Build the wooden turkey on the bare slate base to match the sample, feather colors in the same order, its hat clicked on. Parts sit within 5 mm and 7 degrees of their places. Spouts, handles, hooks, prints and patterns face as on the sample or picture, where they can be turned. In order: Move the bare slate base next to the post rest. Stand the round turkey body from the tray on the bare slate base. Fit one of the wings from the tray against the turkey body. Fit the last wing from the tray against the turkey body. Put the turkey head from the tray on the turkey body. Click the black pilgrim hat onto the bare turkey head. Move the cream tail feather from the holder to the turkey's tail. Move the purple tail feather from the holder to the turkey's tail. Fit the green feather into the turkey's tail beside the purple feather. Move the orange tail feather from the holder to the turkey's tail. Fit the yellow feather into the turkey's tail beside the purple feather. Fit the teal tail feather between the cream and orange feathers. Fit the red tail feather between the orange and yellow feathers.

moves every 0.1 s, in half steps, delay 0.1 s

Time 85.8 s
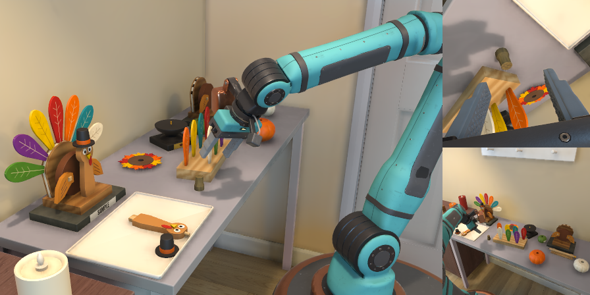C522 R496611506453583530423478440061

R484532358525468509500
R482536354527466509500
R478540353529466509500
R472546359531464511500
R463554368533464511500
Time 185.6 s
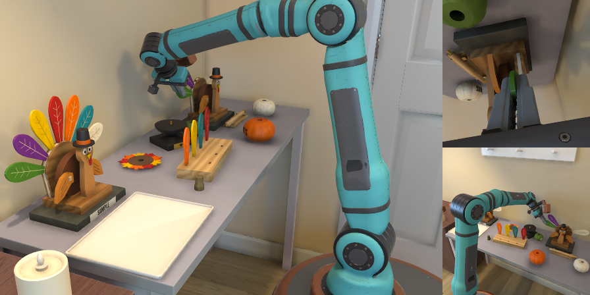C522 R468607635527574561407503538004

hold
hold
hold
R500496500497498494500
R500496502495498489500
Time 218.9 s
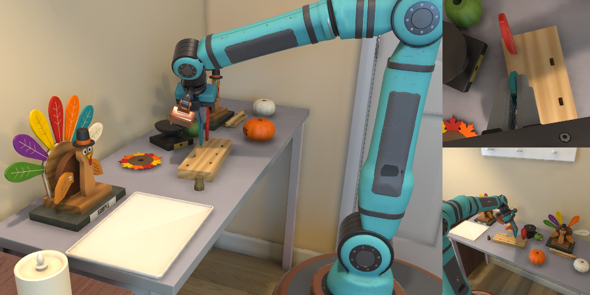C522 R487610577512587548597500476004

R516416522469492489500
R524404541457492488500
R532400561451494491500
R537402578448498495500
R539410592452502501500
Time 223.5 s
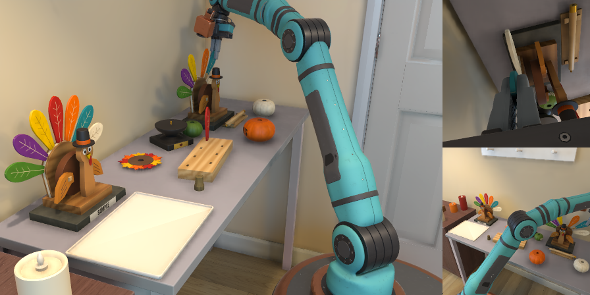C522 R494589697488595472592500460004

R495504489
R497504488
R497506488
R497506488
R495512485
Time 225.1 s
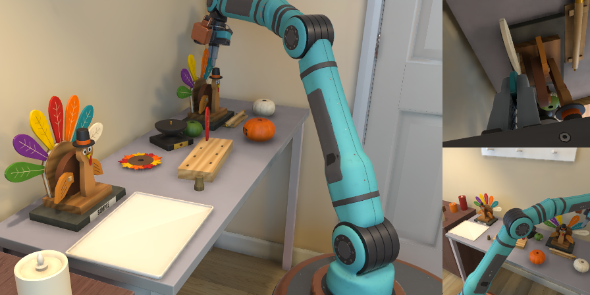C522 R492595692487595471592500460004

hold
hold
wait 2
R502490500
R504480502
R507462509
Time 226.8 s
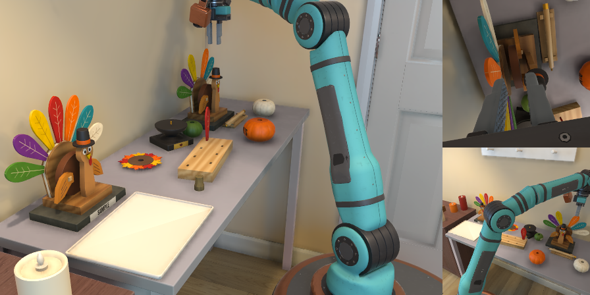C522 R494572672505600501594495466022

R496514353533490489500
R494520353533490491500
R494524353531490493500
R494530355529492493500
R494534355529494495500
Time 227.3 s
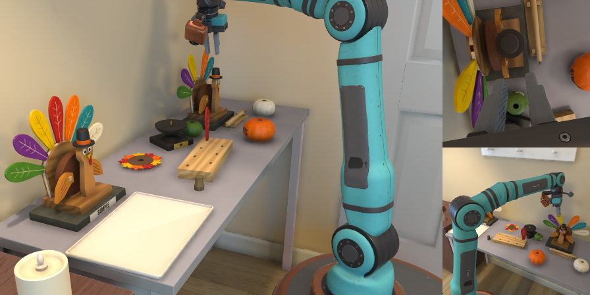C522 R493576646511597522596496471022

R492538357526494497500
R492540357526494499500
R492544359524494498500
R492548359522496498500
R492556361518496500500
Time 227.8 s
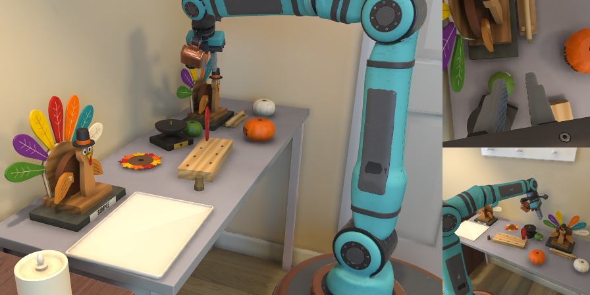C522 R491585616513590542597498474022

R491562363514498499500
R493572371510498501500
R493580383
R496580417
R501572454
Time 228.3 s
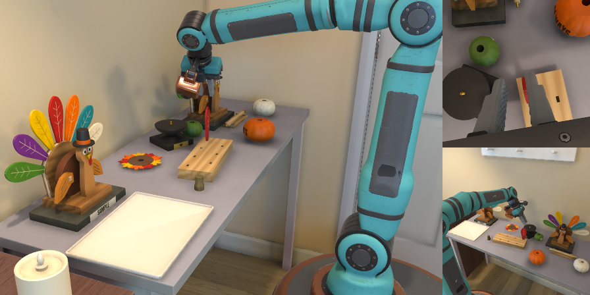C522 R489599591512586549597500476022

R503554486
R504534500
R504518504
R502506502
hold
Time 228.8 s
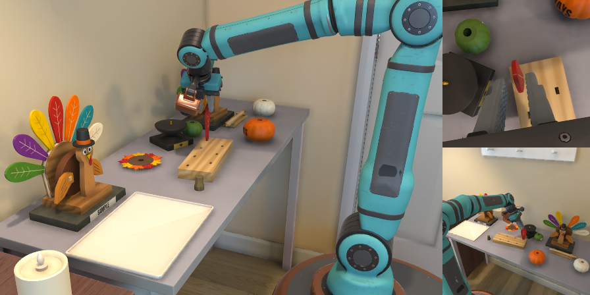C522 R490607590512587548597500476022

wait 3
R502498500
hold
hold
R503508506
R507518511
R508528517
R508532517
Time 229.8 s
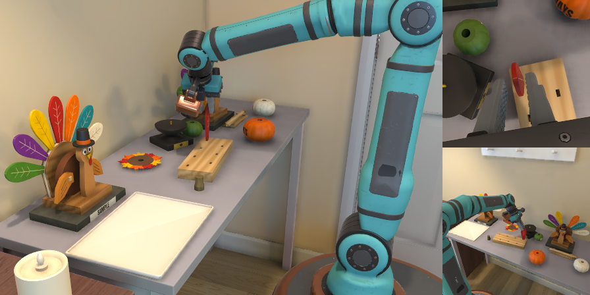C522 R490609591512587548597500475022

R507528515
R505520513
hold
hold
R502500500
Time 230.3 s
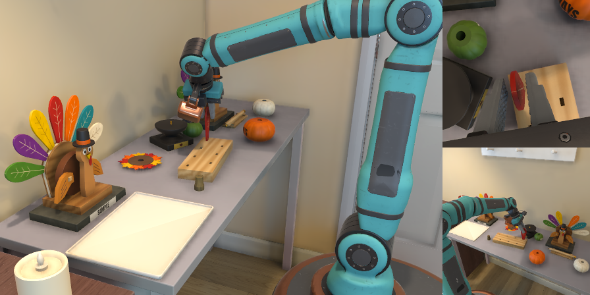C522 R491614594512587548597500476022

R502498498500500500478
hold
hold
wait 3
R502494500
R502486500
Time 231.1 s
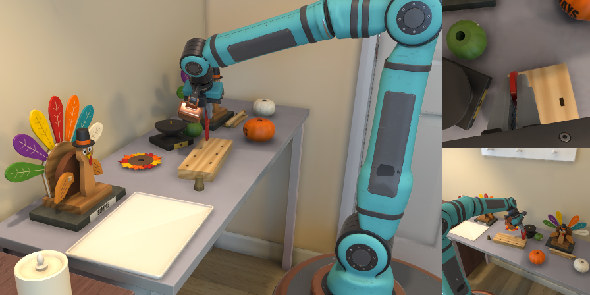C522 R491614594512587548597500476004

R502474500
R500460500
R500444504
R499430512
R496416536500498498500
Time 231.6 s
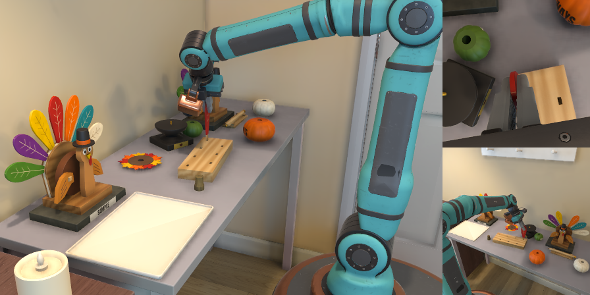C522 R491607594512587548597500476004

R494406562500496496500
R491404590499494494500
R490408605499494494500
R487412617499494494500
R486418623
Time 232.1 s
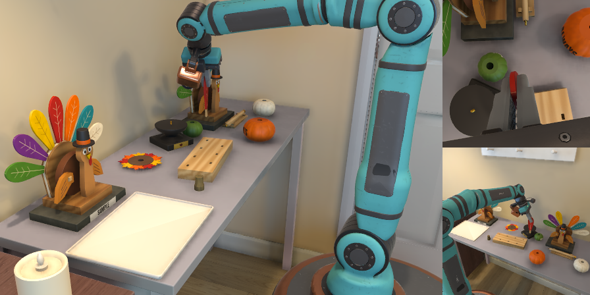C522 R489590608513587547598497479004

R486424627498498496500
R485430629500500496500
R485436631500504498500
R485440633502506498500
R485446635502510500500
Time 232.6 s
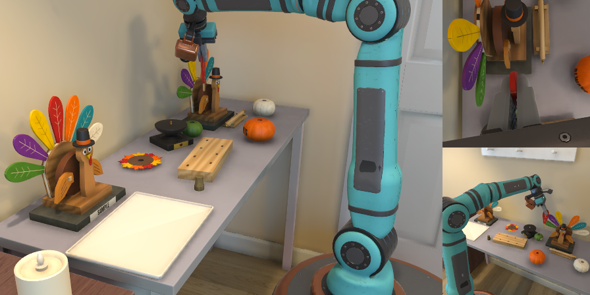C522 R485575636515588546597494479004

R485452637502512502500
R484464639504518504500
R485480635505524507500
R487504611507524507500
R492522578505522507500
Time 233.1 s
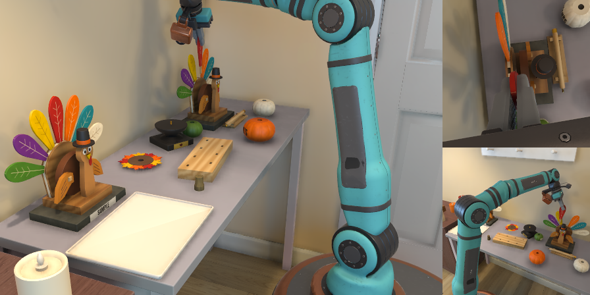C522 R482569661518587545595497468004

R496526542506516505500
R500520516
R500512504502504502500
hold
hold
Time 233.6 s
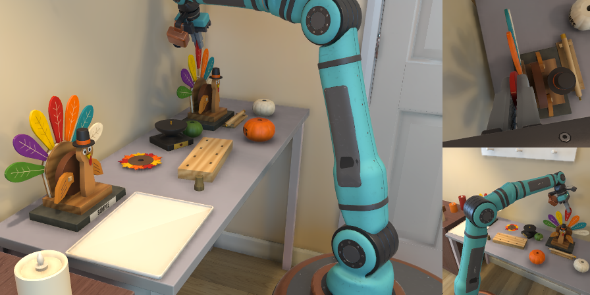C522 R481573669520587546592500460004

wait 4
R502496496
R503496494
hold
hold
hold
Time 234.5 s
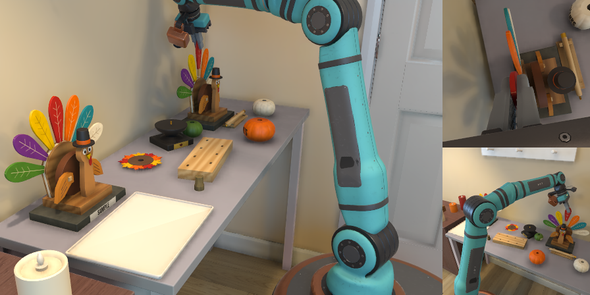C522 R482573668520587545592500460004

hold
R500500498
R500506496
R500510496
R500512496
R502512498
R502516498
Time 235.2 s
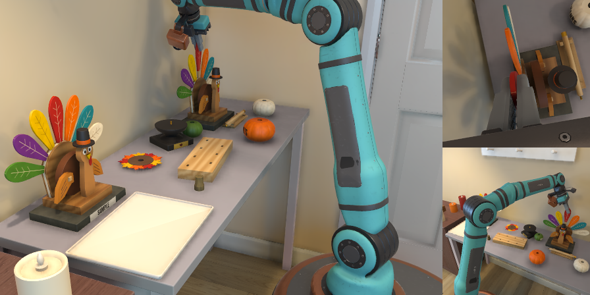C522 R481576668520587546592500460004

R502520498
R500526498
R500530498
R500532498
R502524498
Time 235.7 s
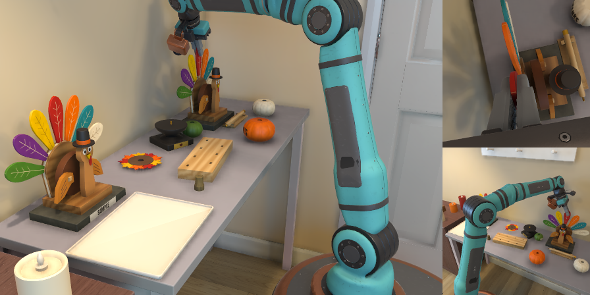C522 R481580668520587546592500460004

hold
hold
hold
R500508498498500500512
hold
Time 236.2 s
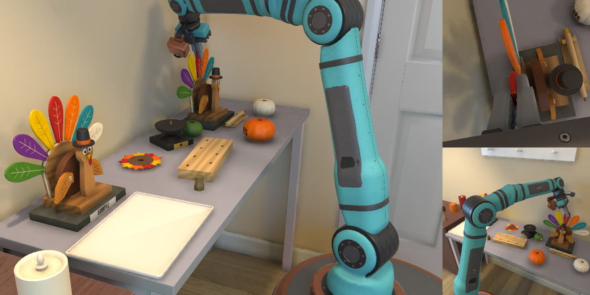C522 R482582668520587546592501460006

hold
hold
hold
hold
hold
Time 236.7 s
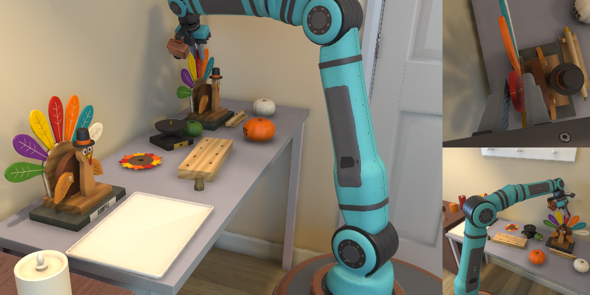C522 R481583668520587545592500460016

R500490496
R499482492
R496466483
R491452473
R487436465
R492426457502498502540
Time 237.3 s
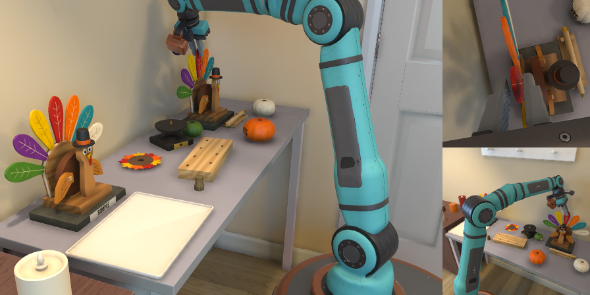C522 R481578666520587545592500460016

R517426453501496512540
R551432453501492526540
R586450458500492540540
R610470467501494548540
R621488478503500553532
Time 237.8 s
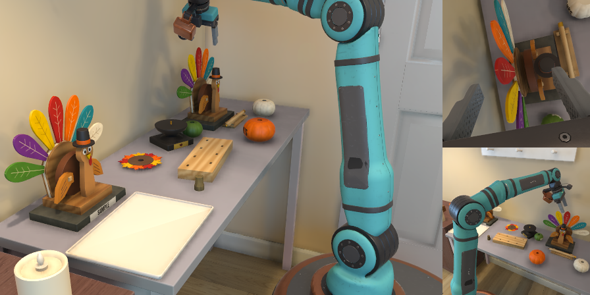C522 R487566658506589546592513463089

R624498484505504555500
R626502486504508557500
R626502486504512557500
R620500488503514553500
R608496488501514546500
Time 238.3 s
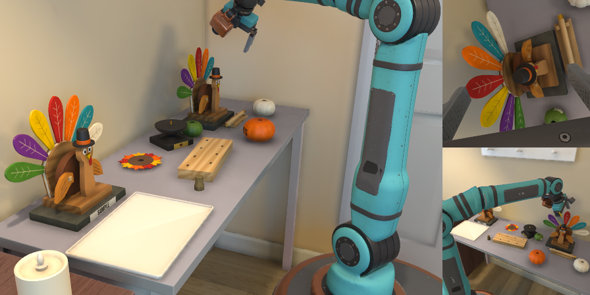C522 R512566655475584549579547461110

R583494490501512534500
R559494492502508524500
R533494493
R517496496
hold
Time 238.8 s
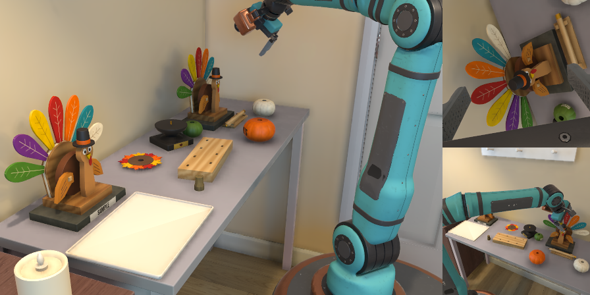C522 R525565654461577551565562457110

hold
hold
hold
hold
hold
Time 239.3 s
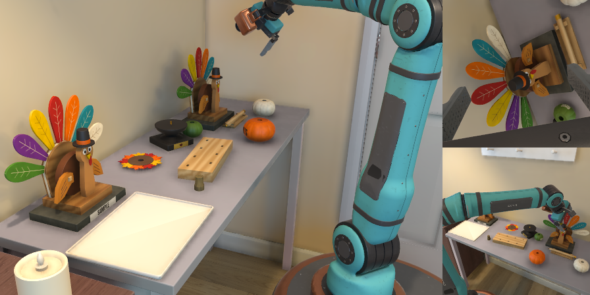C522 R526565654461576552565562457110

hold
hold
hold
hold
hold
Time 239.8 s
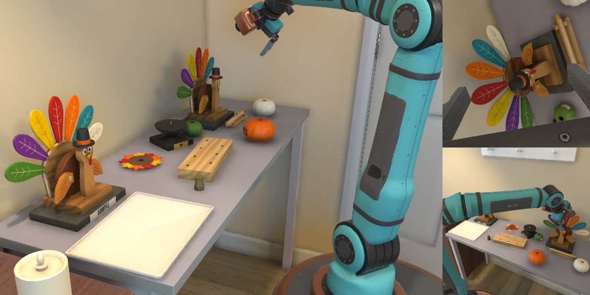C522 R526565654461576552565562457110

done
